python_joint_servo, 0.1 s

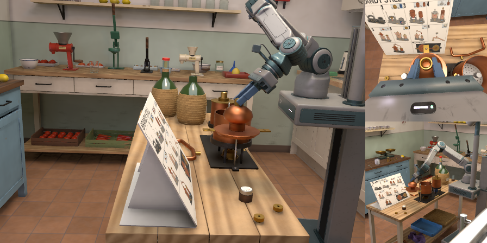R joints -23 55 63 103 78 -76 118, 426 492 1031, 69 11 -71, 15 -99 0, 30. Torso joints 589. Base. Camera 544 1585 1231, 5 -97 -25, -100 -7 5
arm.servo_j([-0.407, 0.959, 1.100, 1.795, 1.353, -1.321, 2.055])
arm.gripper.move(0.030)
torso.move(0.589)
base.move(0.000, 0.000, 0.000)

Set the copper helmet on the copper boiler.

arm.servo_j([-0.277, 0.865, 1.199, 1.821, 1.391, -1.248, 1.880])
arm.gripper.move(0.000)
